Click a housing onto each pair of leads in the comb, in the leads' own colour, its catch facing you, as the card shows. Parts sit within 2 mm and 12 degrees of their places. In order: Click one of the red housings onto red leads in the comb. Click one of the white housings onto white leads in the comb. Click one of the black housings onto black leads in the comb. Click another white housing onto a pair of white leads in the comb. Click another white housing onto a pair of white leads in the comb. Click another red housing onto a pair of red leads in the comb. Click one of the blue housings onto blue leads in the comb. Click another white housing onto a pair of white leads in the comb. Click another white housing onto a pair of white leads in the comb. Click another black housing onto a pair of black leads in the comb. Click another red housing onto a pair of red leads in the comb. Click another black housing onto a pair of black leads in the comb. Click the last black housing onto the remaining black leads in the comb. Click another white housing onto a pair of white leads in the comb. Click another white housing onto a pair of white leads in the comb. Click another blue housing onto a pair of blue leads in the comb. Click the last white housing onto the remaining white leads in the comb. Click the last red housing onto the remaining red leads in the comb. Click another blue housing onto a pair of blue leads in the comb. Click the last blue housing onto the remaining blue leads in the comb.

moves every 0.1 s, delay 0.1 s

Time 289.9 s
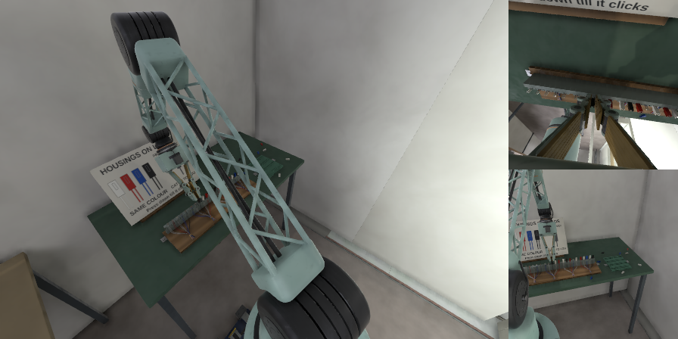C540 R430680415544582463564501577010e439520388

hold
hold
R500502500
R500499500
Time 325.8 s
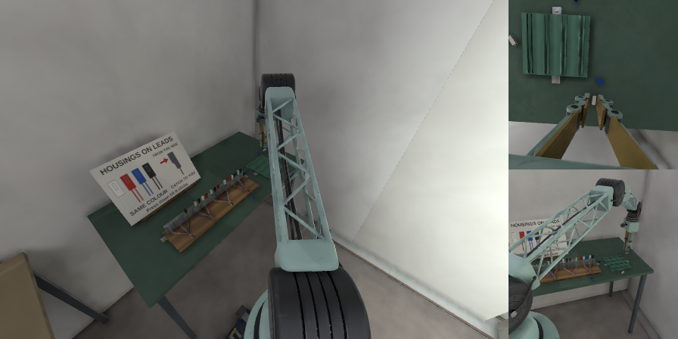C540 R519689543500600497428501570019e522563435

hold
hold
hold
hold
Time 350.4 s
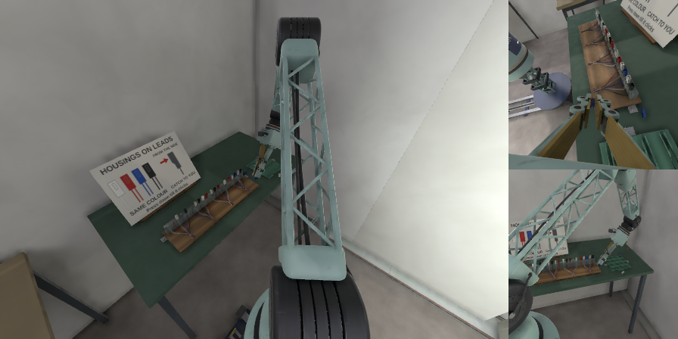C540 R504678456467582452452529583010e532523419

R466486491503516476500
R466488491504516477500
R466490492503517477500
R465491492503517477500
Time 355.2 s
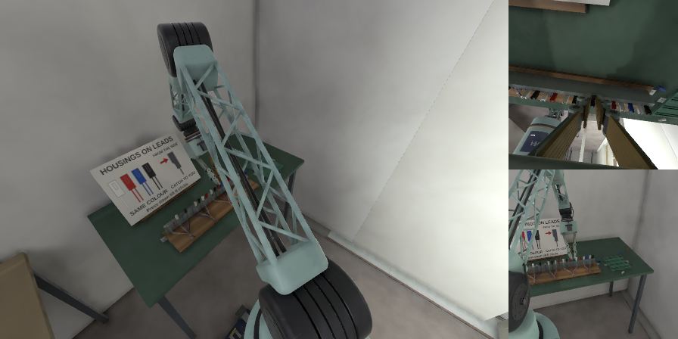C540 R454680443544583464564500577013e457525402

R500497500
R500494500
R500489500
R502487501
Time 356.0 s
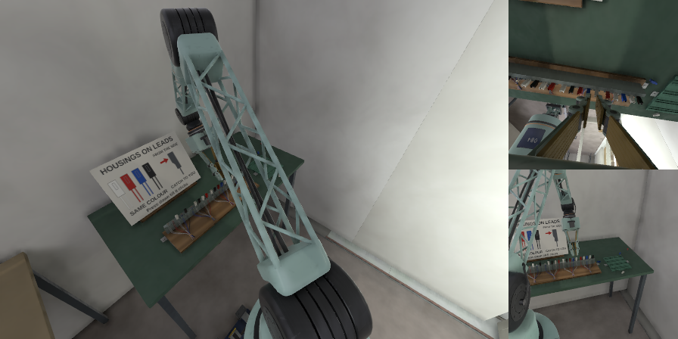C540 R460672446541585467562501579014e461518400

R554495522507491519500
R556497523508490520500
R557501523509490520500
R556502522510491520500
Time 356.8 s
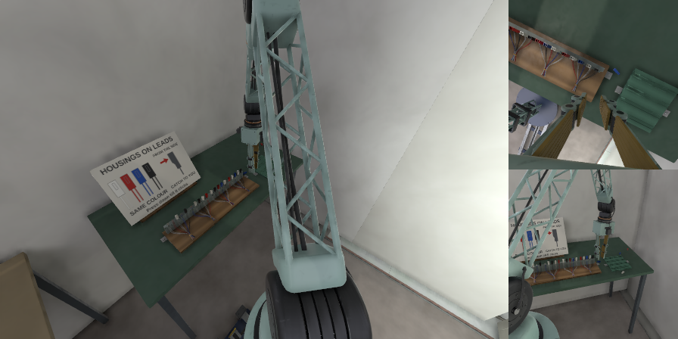C540 R502673463497600491536509593034e510495399

R542508516507493514500
R541510516507493514500
R541512516507493515500
R541515516507493515500
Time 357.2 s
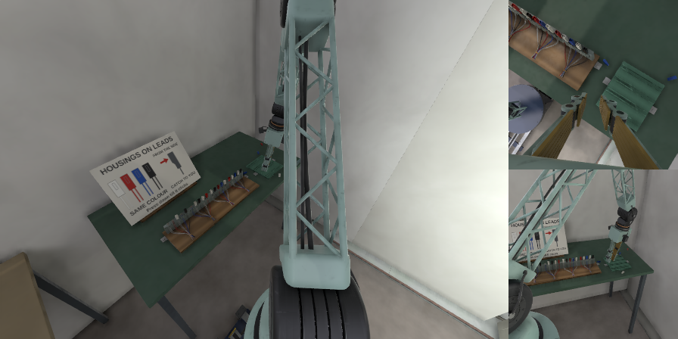C540 R520677470478597498524507597034e531498402

R540517515507493515500
R537520514507493515500
R531521512506495514500
R521520509505496511500
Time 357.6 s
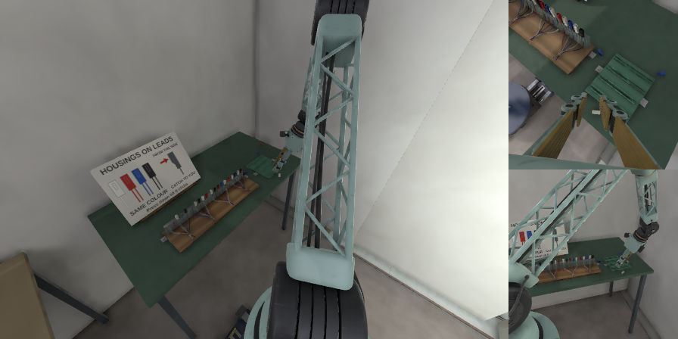C540 R536684476458591503513503599034e553508407

R511516505504497507500
R504513501
R500506500501500501500
R500502500
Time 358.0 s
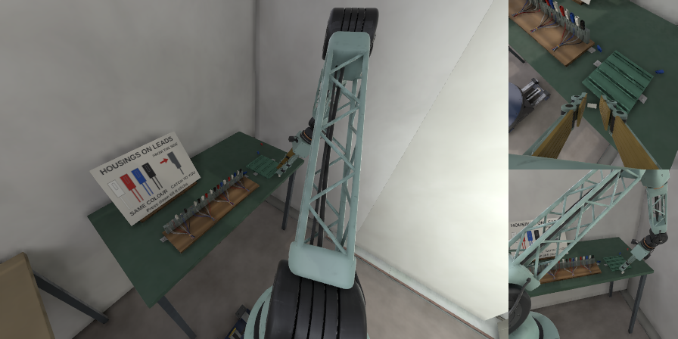C540 R540690478450587504509500600034e564518411

hold
hold
R499506500
R500511500500501500500
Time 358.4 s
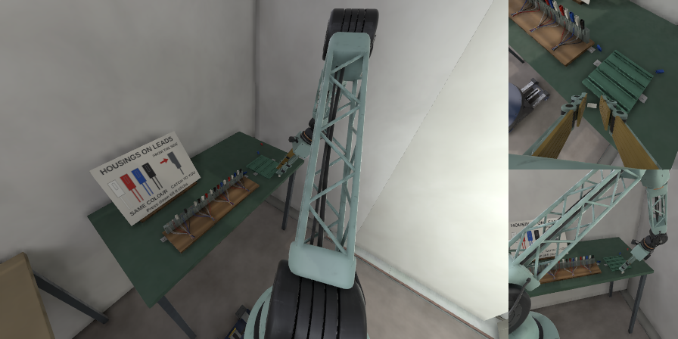C540 R540690478450587505509500600034e564518411

R500514500
R500511499
R500508499
R500506500
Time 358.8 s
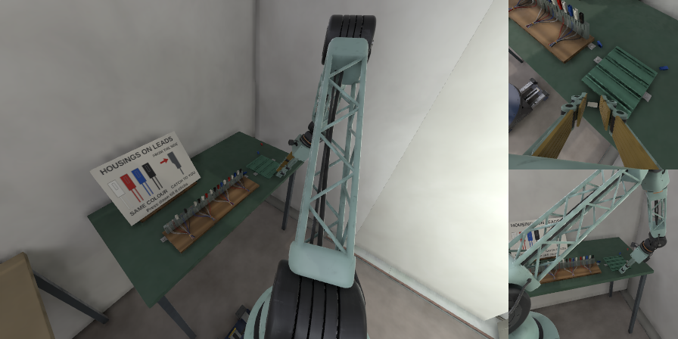C540 R540695478450587505510500599034e565521413

R500503500
R500502500500500500466
hold
hold
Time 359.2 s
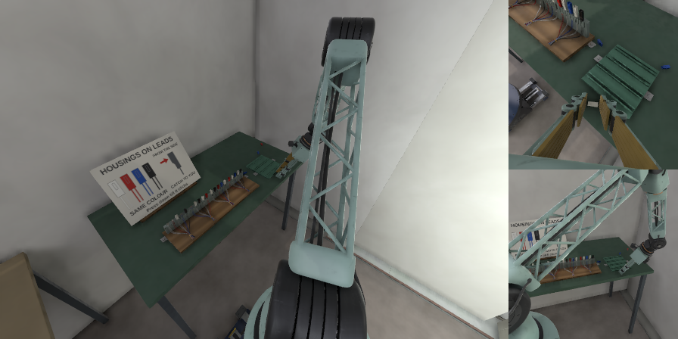C540 R540696478450587505510500599028e565523414

hold
hold
R500497500
R499493500501501500500
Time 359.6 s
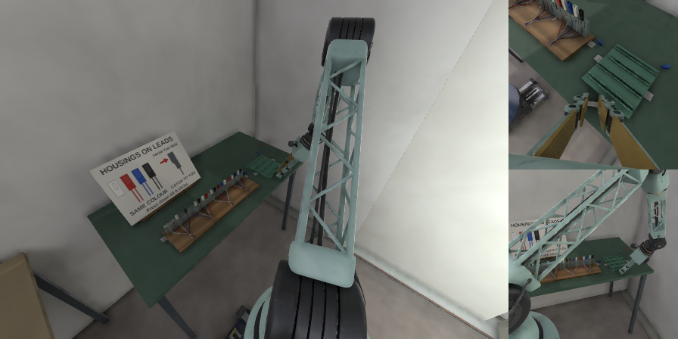C540 R540696478450587505510500599025e565523414

R497486497501504501500
R493481492502508503500
R485480483503513504500
R478483476502517505500
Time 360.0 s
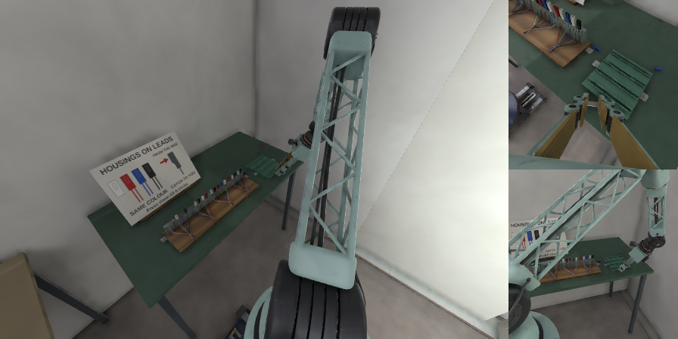C540 R538690476449585511518498598025e565517411

R472491472501519503500
R470497470499518502500
R469505471497515500500
R472510474496513498500
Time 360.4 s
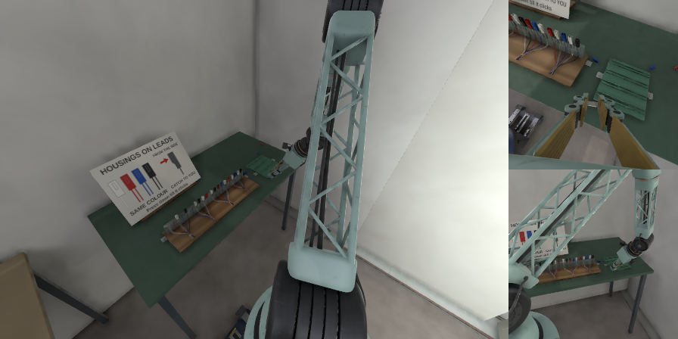C540 R527687464451583526544497590025e560506404

R479515481495510497500
R487517488496507497500
R494516494497504498500
R498513498
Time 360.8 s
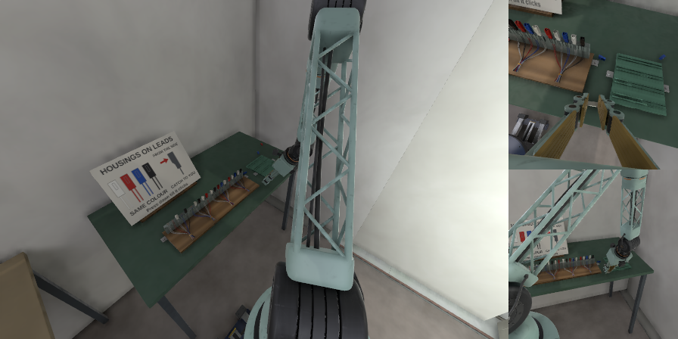C540 R520693457458586528555500583024e550505406

R500508500
R500505501
hold
R500501500500500500510
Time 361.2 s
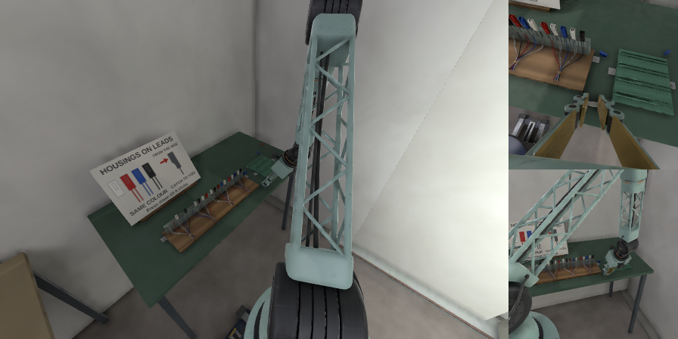C540 R519696457459587528556500583024e550508408

R500501500500500500509
hold
hold
R500500500
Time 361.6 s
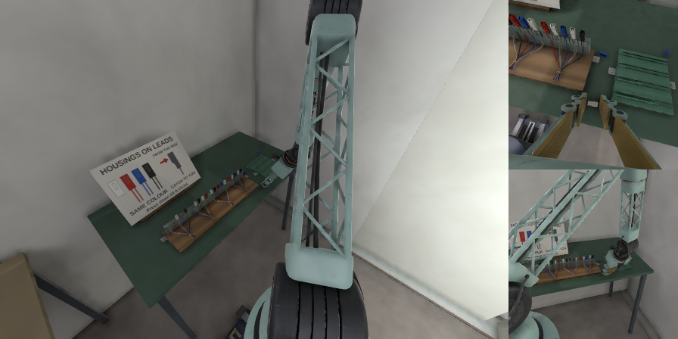C540 R519697457459587528556500583034e550508408

R500498500
R500495500
R500490500
R500487500500499500500
R500490501500495502500
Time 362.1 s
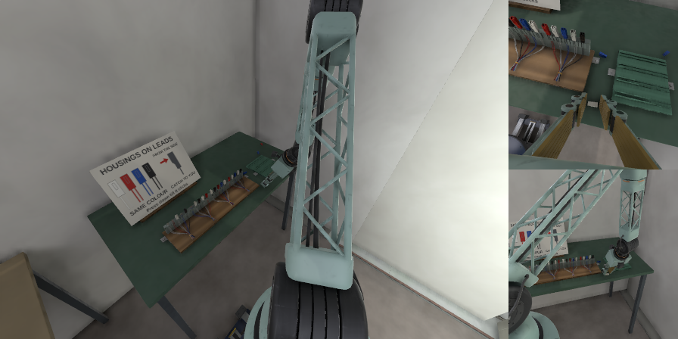C540 R519695457459587528556500583034e549506407

R501495501500490504485
R501499501499485505500
R501498500498481506500
R501498501498477508500
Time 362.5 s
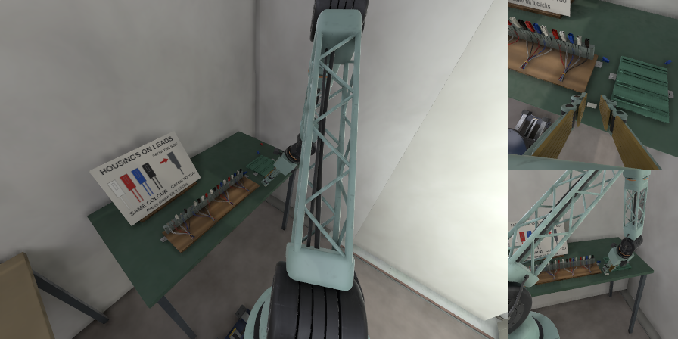C540 R520692457453585522545502589034e553506406

R502499501498475509500
R502499501498473509500
R501499502498472510500
R502499502498472510500
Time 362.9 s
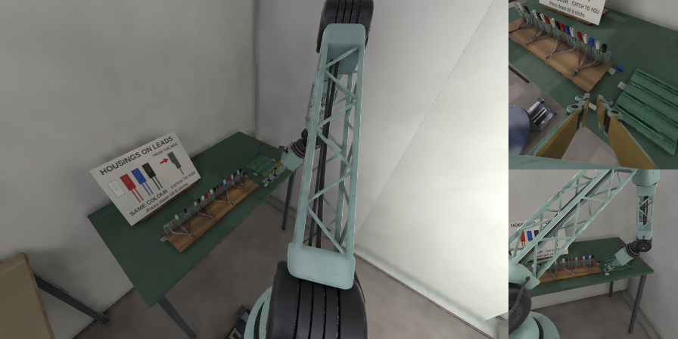C540 R520691458440580502512507599019e559515411

R502500503498472510500
R501499503498472510500
R501501504498472510500
R500500503498472510500
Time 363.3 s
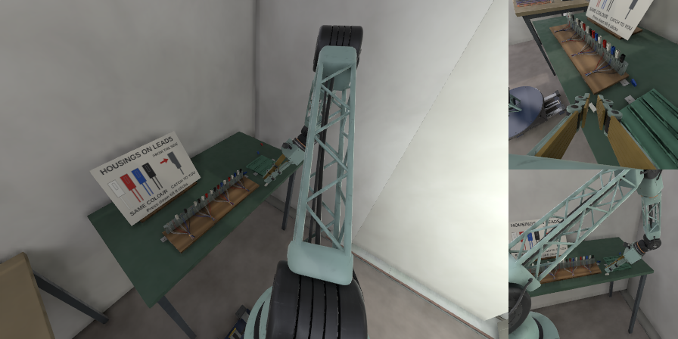C540 R521690459436572474472509596019e561529419

R499501503498471510500
R499501503497473509500
R499502503497476508500
R499501503498480507500
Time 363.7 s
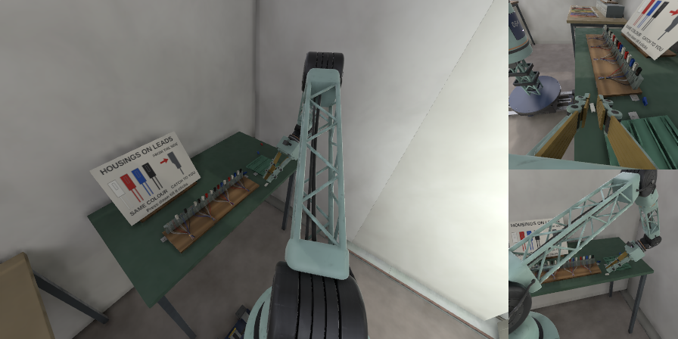C540 R522690460443564448436505577019e555547427

R499502502499484506500
R498502501499488505500
R498502500499492504500
R499501500499495502500
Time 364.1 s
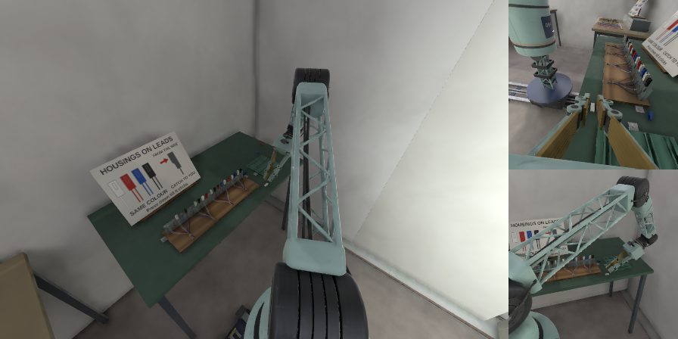C540 R522690461452559435420501559019e549559432

hold
hold
hold
hold
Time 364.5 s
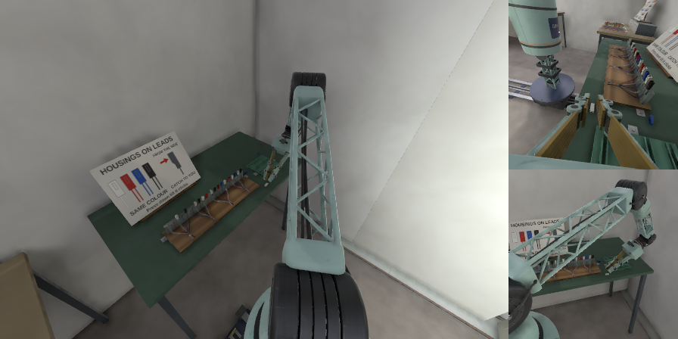C540 R522691461454558432417500556019e548561433

R499505500
R499511500500501500500
R499514500
R500512500
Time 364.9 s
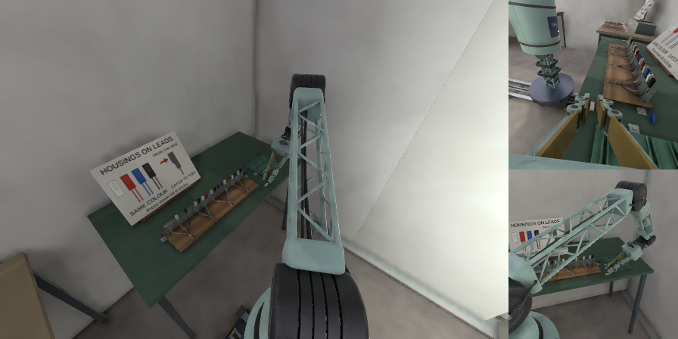C540 R521694461454557432417500556019e548563433

R500509500
R500506500
R500503500
R500502500500500500481
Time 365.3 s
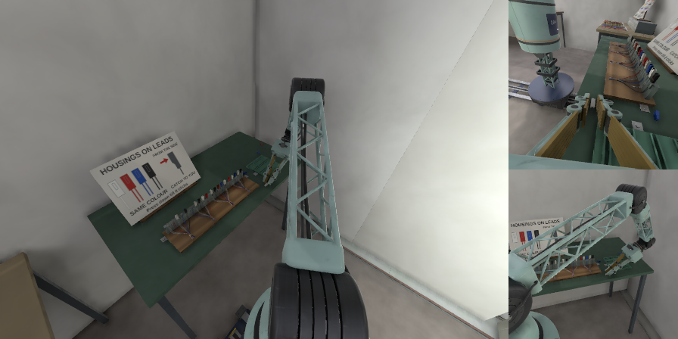C540 R521697461454557432417500556019e549566434

hold
hold
hold
hold
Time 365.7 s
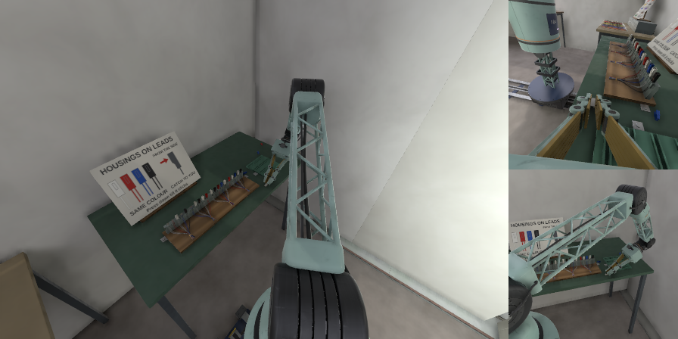C540 R521697461454557432417500556010e549567434

hold
R500499500
R500497500
R499493500
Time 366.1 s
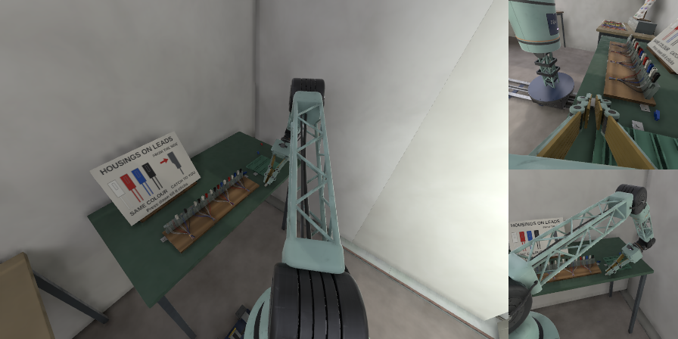C540 R521697461454557432417500556010e549567434

R495486497501500498500
R490479494501501496500
R481476487501504489500
R473476483501506482500
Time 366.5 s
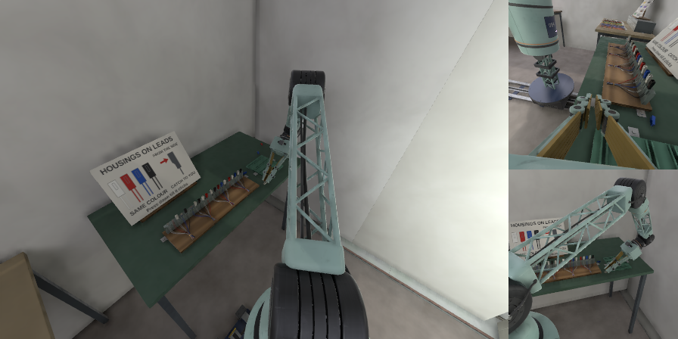C540 R519691459455559434418503558010e547560433

R466478478502508477500
R462479476503510475500
R457481472504512474500
R452482470504513473500
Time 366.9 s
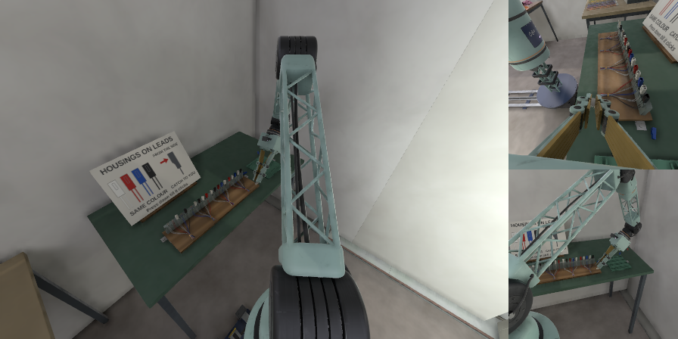C540 R504683450466573441432525569010e533534425

R449484468504514473500
R447485467504515474500
R447486466505515477500
R447488465504515479500
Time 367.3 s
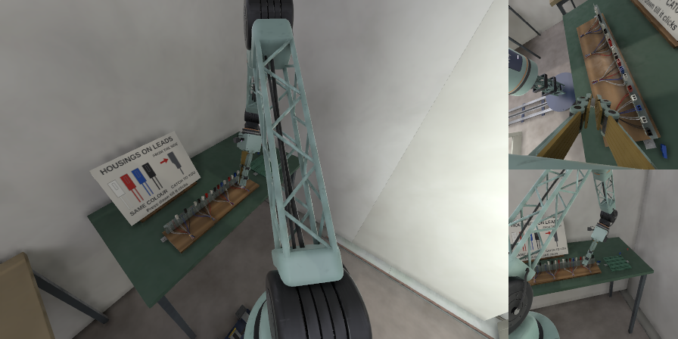C540 R484676437485586451461540583010e510511411

R447489465504515481500
R447491466503516482500
R447491465502517483500
R447493465502517484500
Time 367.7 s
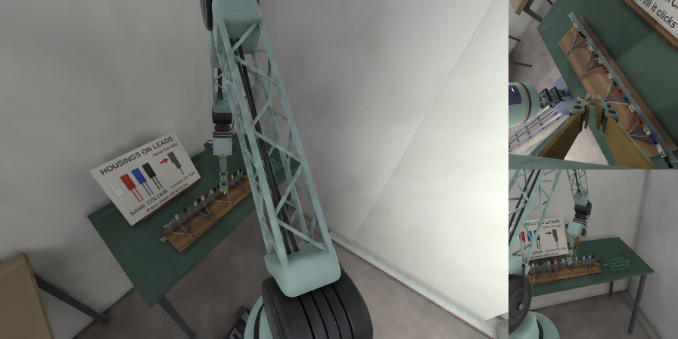C540 R462672422500591459492541591010e487498397

R447494465502516483500
R446495465502516483500
R447496465502516483500
R447497464502517483500
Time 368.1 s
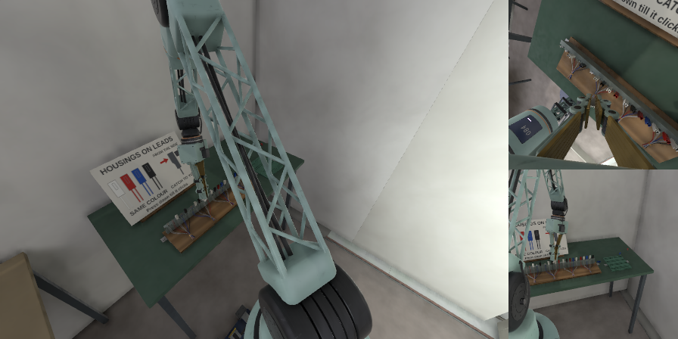C540 R440670408514591462523535591010e465495384

R447498464503517482500
R447500465504516480500
R451502467504514481500
R457503471504512483500
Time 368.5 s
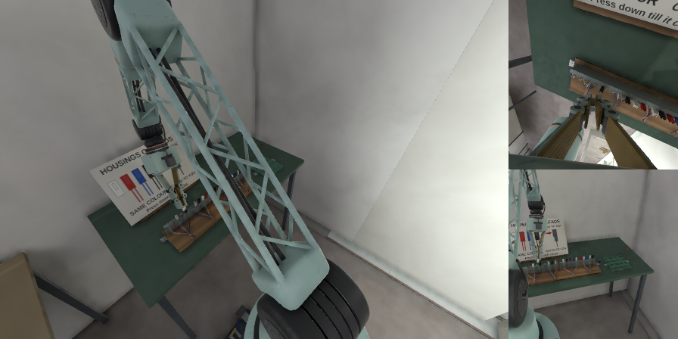C540 R418669393530588463551518584010e444499373

R466505476504510486500
R473507482503508489500
R482508488502505493500
R490507493501503496500
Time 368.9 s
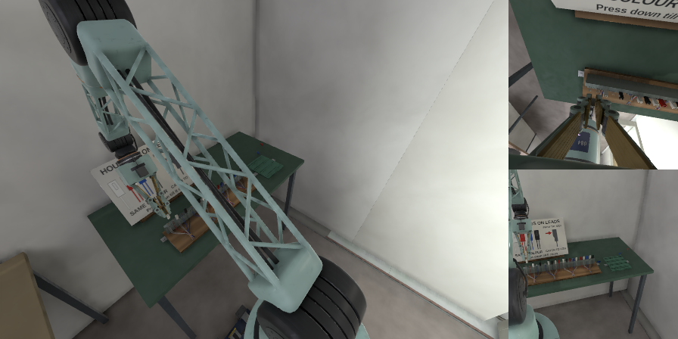C540 R405671384543583464563502578010e426508366

R496504497
R499502499
hold
hold
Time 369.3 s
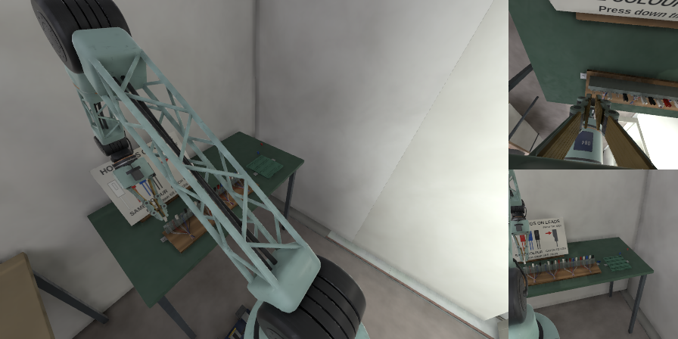C540 R403672383544582463564500577010e423512365

R500504500499500501500
R500508500
R500510500
R500508500
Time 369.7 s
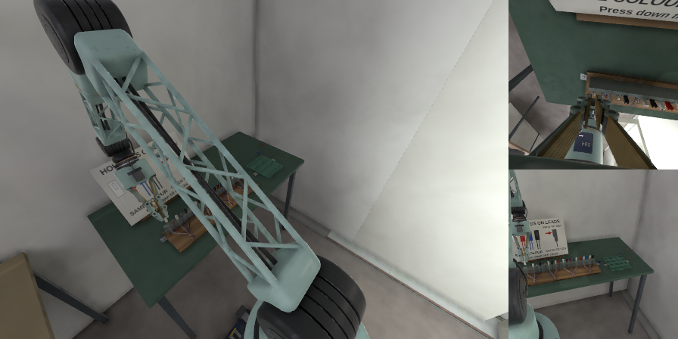C540 R403674383543582463564501577010e423513366

R500507500
R500506500
hold
hold
